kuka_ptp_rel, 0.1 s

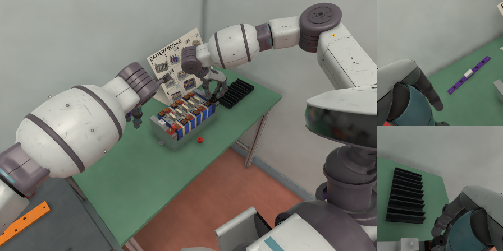R joints 133 24 -118 88 94 -105 161, 757 -168 155, 0 -1 -100, -24 -97 1, 16, tips 21 39 153, 34 73 155, 8 77 154. L joints 146 63 -107 128 68 -86 87, 640 259 309, 1 0 -100, -93 -36 0, 11, tips 22 -36 153, 23 -81 155, 9 -54 93. Torso joints 436. Base. Camera 101 331 850, 58 -32 -75, -50 -87 -2

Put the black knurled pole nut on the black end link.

R: PTP_REL {A1 0.10, A2 0.10, A3 0.00, A4 0.23, A5 -0.20, A6 0.09, A7 -0.34}
R: GRIP(16.3)
R: SET_thumb({thumb_x -0.5, thumb_y -3.3, thumb_z 0.6})
R: SET_index({index_x 0.5, index_y 2.0, index_z 0.5})
R: SET_middle({middle_x 0.0, middle_y 2.0, middle_z 0.5})
L: GRIP(11.4)
